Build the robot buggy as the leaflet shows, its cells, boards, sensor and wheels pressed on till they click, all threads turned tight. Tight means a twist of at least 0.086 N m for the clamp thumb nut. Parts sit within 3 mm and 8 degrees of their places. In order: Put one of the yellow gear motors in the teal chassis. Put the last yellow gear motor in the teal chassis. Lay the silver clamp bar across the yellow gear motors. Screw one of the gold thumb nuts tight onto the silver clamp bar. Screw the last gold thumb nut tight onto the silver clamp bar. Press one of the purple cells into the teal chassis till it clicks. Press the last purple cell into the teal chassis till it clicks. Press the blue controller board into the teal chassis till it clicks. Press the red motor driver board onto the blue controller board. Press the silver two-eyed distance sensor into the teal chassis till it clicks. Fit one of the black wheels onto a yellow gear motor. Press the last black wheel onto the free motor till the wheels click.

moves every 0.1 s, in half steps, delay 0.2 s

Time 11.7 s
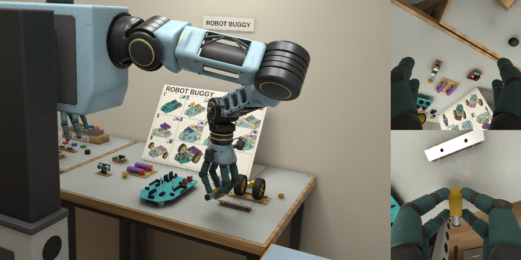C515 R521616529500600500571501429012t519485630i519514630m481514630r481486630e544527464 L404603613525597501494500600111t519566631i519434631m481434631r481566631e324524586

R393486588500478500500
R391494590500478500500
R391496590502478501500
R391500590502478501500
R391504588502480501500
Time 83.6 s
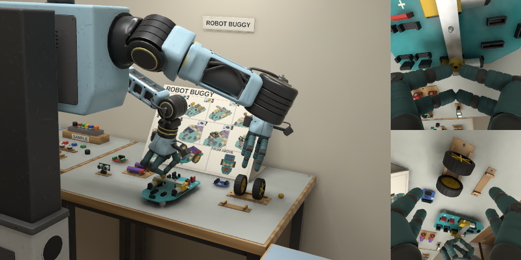C515 R547605562479598501494500400091t519447631i519554632m481554632r481446632e543545486 L477621567482597514441501419006t519511608i519489609m481492606r481508606e422536585

R538526505502472480500t500516484i500488488m500489490r500511490 L497490497t500502500m500494503r500506503
R536524505502472480500t500515484i500484483m500486485r500514485 L497478497t500499500i500499500
R534524504502472480500t500512486i500486484m500485483r500515483 L496462499502494501500i500501500r500500501
R534524506504472480500t500509492i500489488m500487487r500513487 L495442503501484503500m500500501r500500501
R534524504506472481500t500508496i500491492m500490491r500510491 L484424512501460503500m500501500r500499500
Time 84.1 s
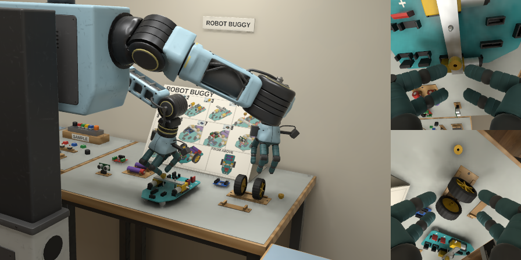C515 R556611563492600499513500401048t519470615i519534620m481537622r481463622e542546490 L477620567481597514442501419018t519517609i519482609m481482609r481518608e422536585

R532524504506472479500t500509498i500492495m500491494r500509494 L466410527501432504500m500501500
R532524504506472479500t500503499i500491498m500492497r500508497 L447414544501408504500m500501500r500499500
R532526504506472479500t500501499i500497499m500497499r500503499 L432432558500396506500
R534528504508474481500t500505498i500497498m500498498r500502498 L423458566500392508500m500501500r500499500
R536528505508474481500t500503500i500497500m500496500r500504500 L419478567498390508500
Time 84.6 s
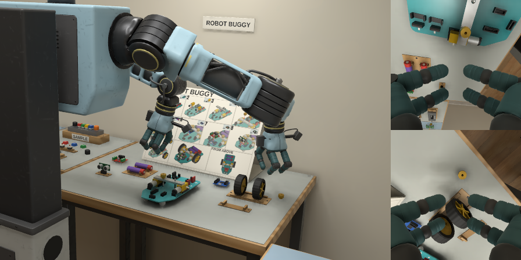C515 R564617565506600502533500405024t519480609i519521609m481522610r481478610e542547491 L472604572476597506478501402016t519516609i519484609m481483609r481517609e417529592

R539530504510474482500t500502499i500495498m500495498r500505498 L419490567498390508500
R539532504509474484500t500500501i500498501m500496500r500503500 L420496563498390508500
R535532502509478486500t500503499i500497498m500497498r500503498 L422500564496390507500
R529530503505484489500t500500501i500500501m500500501r500501501 L422500562496390507500
R518524501504490493500m500500501r500500501 L422500562494390505500
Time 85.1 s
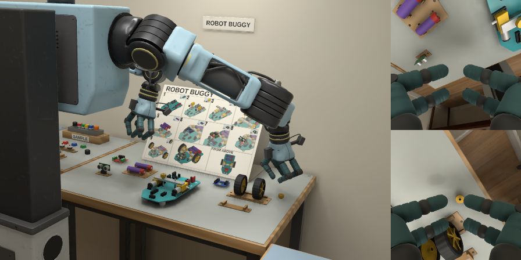C515 R572623566516598510550500413017t519483608i519517608m481517608r481483608e542548490 L456600586475596484554500416016t519516609i519484609m481484609r481516609e398528603

R508514500504494495500 L423500560494392505500
L422500562495392503500
L421500559493392502500
L420500561494392500500
L418500563494392500500
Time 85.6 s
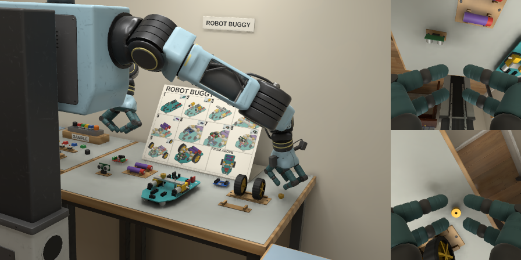C515 R576627567520597513555500417017t519483609i519517609m481517609r481483609e541549490 L442600597490594468596500471016t519516609i519484609m481484609r481516609e374528607

L415500566494392500500
L410500567494392498500
L409500566495394496500
L408502568495400496500
L415506564497414497500
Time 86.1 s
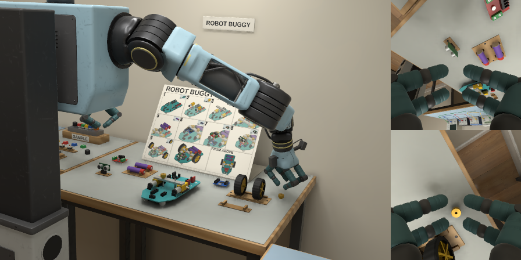C515 R576627567520597514555500417017t519483609i519517609m481517609r481483609e541549490 L424601612521592468584500554016t519516609i519484609m481484609r481516609e347528602

L429514553499434497500
L451514537501458498500
L473510521500478500500
hold
hold
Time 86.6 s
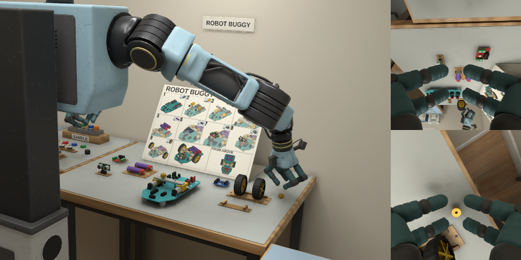C515 R575627567520597514555500417017t519483609i519517609m481517609r481483609e541549490 L410603624536591481546500589016t519516609i519484609m481484609r481516609e331526593

hold
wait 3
L501500496
hold
hold
L499498497
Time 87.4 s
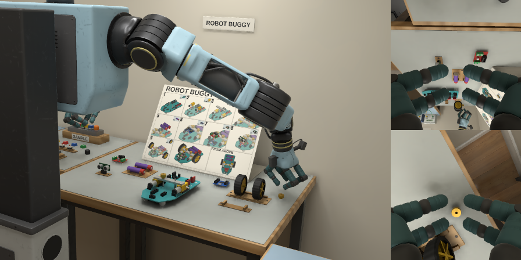C515 R576627567520597514555500417017t519483609i519517609m481517609r481483609e541549490 L409603624536591482544500590016t519516609i519484609m481484609r481516609e331526592

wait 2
R501508498
R502518501
R502526501
R500526500
R499522497
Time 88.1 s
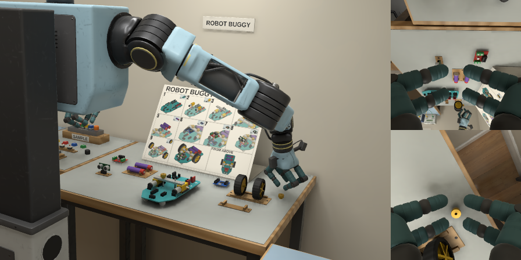C515 R576628567520597514555500417017t519483609i519517609m481517609r481483609e541550491 L409603624536591482544500590016t519516609i519484609m481484609r481516609e331526592

R499518497500500500500
hold
hold
hold
hold
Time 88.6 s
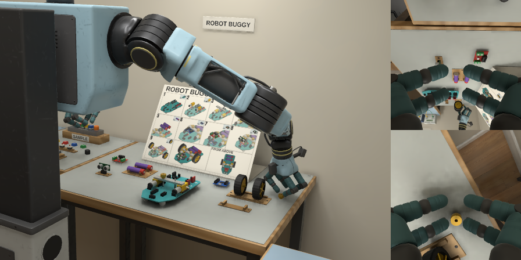C515 R576633567520597513555500417017t519483609i519517609m481517609r481483609e539552493 L409603624536591482544500590016t519516609i519484609m481484609r481516609e331526592

hold
hold
R501498498
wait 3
Rt500505500i500495500m500495500r500505500
hold
Rt500505500i500495500m500495500r500505500
Rt500505500i500495500m500495500r500505500
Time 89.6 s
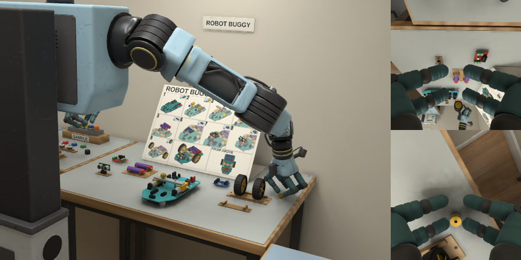C515 R576633567520597513555500417013t519485609i519515609m481515609r481485609e539552493 L409603624536591482544500590016t519516609i519484609m481484609r481516609e331526592

Rt500505500i500495500m500495500r500505500
Rt500505500i500495500m500495500r500505500
Rt500505500i500495500m500500499r500500499
Rt500500499i500499499m500498498r500502498
Rt500501499i500498498m500496497r500504497
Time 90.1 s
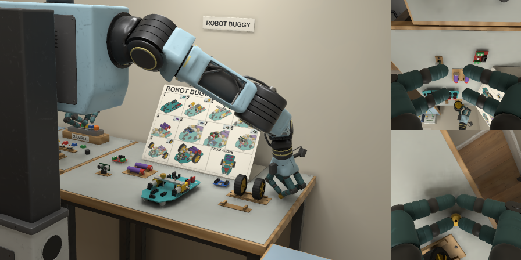C515 R576633567520597513555500417000t519493609i519508609m481511610r481489610e539552493 L409603624536591482544500590016t519516609i519484609m481484609r481516609e331526592

Rt500500499i500499498
R499498497t500501499i500498498m500495497r500505497
R499488497i500499499m500496498r500504498
R501476498
R501452498500492500500
R499430497500480500500
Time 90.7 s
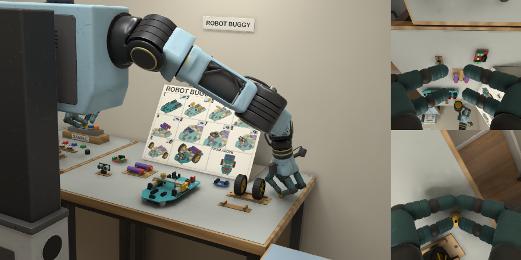C515 R576632567520597513555500417000t519493608i519507608m481511610r481489610e539552492 L409603624536591482544500590016t519516609i519484609m481484609r481516609e331526592

R489398496500456500500
R473376494500432500500
R442378491499410502500
R410398487499396502500
R383434485499390502500
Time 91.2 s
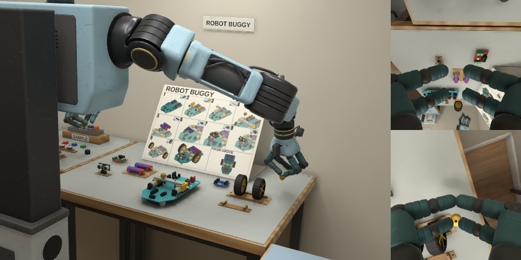C515 R574615567516597518575500434000t519493608i519507608m481511610r481489610e543544486 L409603624536591482544500590016t519516609i519484609m481484609r481516609e331526592

R369464485499386502500
R365484483499386502500
R367494484499386502500
R369498485499386502500
R369500485499386504500
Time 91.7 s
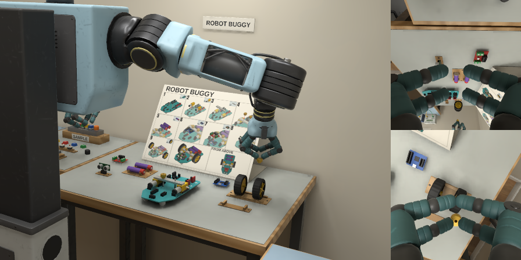C515 R552604565501597524600499498000t519493608i519507608m481511610r481489610e545535476 L409603624536591482544500590016t519516609i519484609m481484609r481516609e331526592

R368500487501386504500
R368500487501386503500
R366500486499386502500
R362500485499386502500
R356502485499386502500
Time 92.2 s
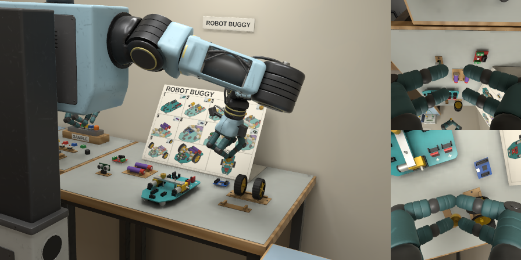C515 R525603562483597517570500571000t519493608i519507608m481511610r481489610e545537477 L409603624536591482544500590016t519516609i519484609m481484609r481516609e331526592

R354510486499390502500
R364532485499400502500
R386554488499414502500
R421566490499436502500
R456566493502456501500
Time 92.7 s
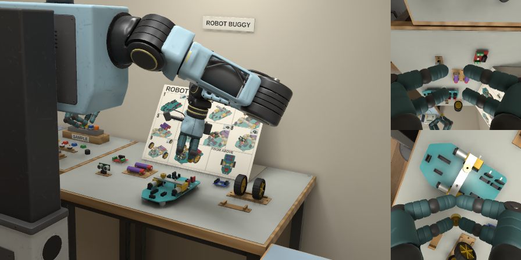C515 R494607559476597498492500600000t519493608i519507608m481511610r481489610e542547490 L409603624536591482544500590016t519516609i519484609m481484609r481516609e331526592

R481546494502474501500
R493524496
R499508497
hold
hold
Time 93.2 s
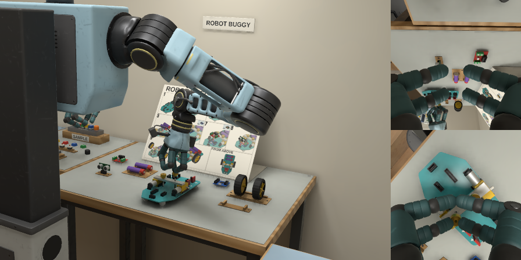C515 R486617558477597492466500594000t519493608i519507608m481511610r481489610e537554497 L409603624536591482544500590016t519516609i519484609m481484609r481516609e331526592

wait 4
R501500498
hold
hold
hold
R501502496
R501506496
R501510496
R501510496
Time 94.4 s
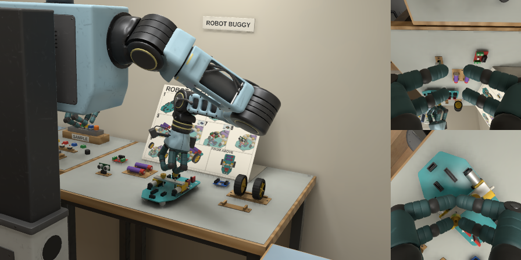C515 R486617558477597492466500594000t519493608i519507608m481511610r481489610e537554497 L409603624536591482544500590016t519516609i519484609m481484609r481516609e331526592

R501510498
R501510498
R501510498
R501508498
hold
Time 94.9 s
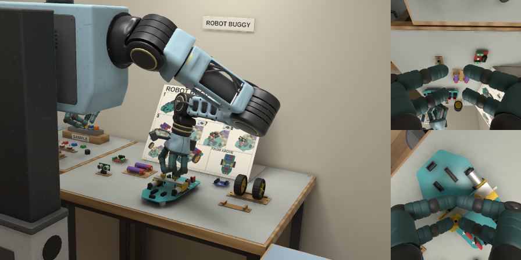C515 R486620557477597492466500594000t519493608i519507608m481511610r481489610e537555497 L409603624536591482544500590016t519516609i519484609m481484609r481516609e331526592

hold
R499504502500526500500
R498504506500556500500
R498504512500594500500
R501502517500622500500
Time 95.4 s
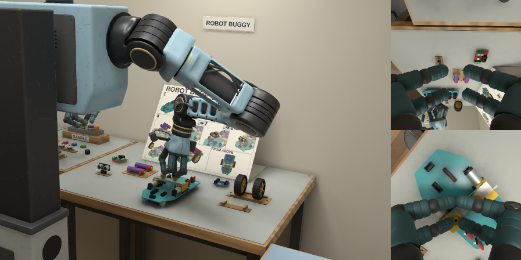C515 R486620558477597493472500596000t519493608i519507608m481511610r481489610e537555496 L409603624536591482544500590016t519516609i519484609m481484609r481516609e331526592

R504502520499640502500
R509502519499646502500
R514502517501648503500
R517502514502650501500
R520502510502650501500
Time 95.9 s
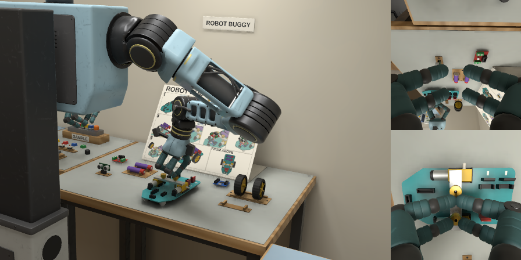C515 R487620562480597513557500582000t519493608i519507608m481511610r481489609e536557490 L409603624536591482544500590016t519516609i519484609m481484609r481516609e331526592

R523502507502652501500e465544485
R525502501502652501500 Le503496503
R524502497503652499500
R524502491501650498500
R521502486501650498500e474526530
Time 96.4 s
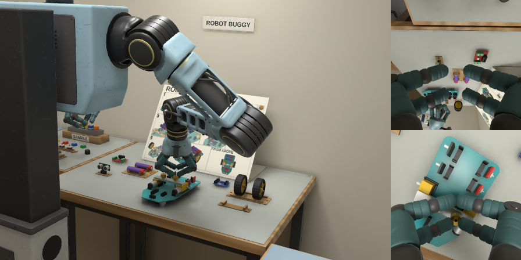C515 R492620564502597523600501490000t519493608i519507608m481511610r481489610e531563486 L409603624536591482544500590016t519516609i519484609m481484609r481516609e331526592

R516502482501652498500e499498550
R513502479501652498500e518478564
R510502476501652498500e522466570
R506502475499650497500e525460568
R502502473499650497500e521462561
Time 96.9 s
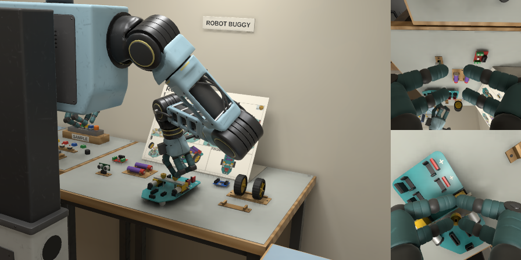C515 R496620561521597509539500408000t519493608i519507608m481511609r481489609e528567492 L409603624536591482544500590016t519516609i519484609m481484609r481516609e331526592

R498502474499650497500e509476545
R493500477499650497500e503486530
R488500479498652499500e494502513
R483502482498652499500
R479502485498652499500
